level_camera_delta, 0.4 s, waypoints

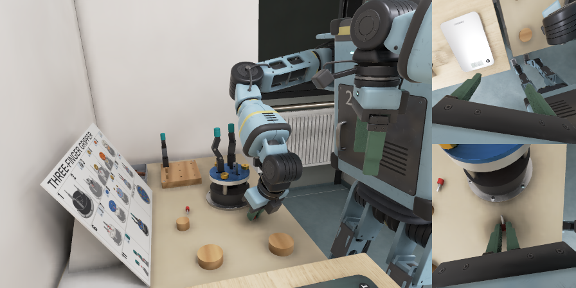R 90 458 688, -26 87 42, 85 0 53, 10. L 251 190 453, 0 100 0, 30 0 95, 94. Base. Camera 473, -1 33 94, 100 4 0

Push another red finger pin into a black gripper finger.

R515449515501485497490 L500500500
